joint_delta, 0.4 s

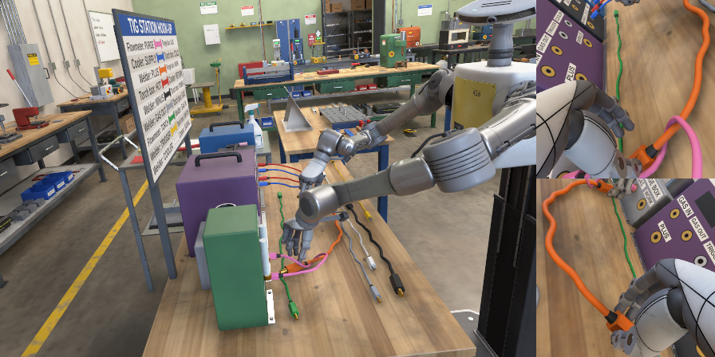R joints 30 47 -43 120 35 -68 14, 606 -192 52, 15 -15 -98, 71 71 0, 20, tips 16 32 133, 26 68 135, 7 69 135, -11 47 60. L joints 74 54 -93 96 83 -26 -19, 701 170 38, 19 9 -98, -29 96 3, 37, tips 14 -25 134, 26 -78 136, 7 -78 135, -11 -44 72. Torso joints 801. Base. Camera 774 1116 650, -1 -93 -36, -99 5 -9

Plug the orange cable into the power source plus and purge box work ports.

R500501500501501500499485t496526490i498488496m498489496r500500500 L511506505515496488518505t499505500i500501500r500500499 B500500500
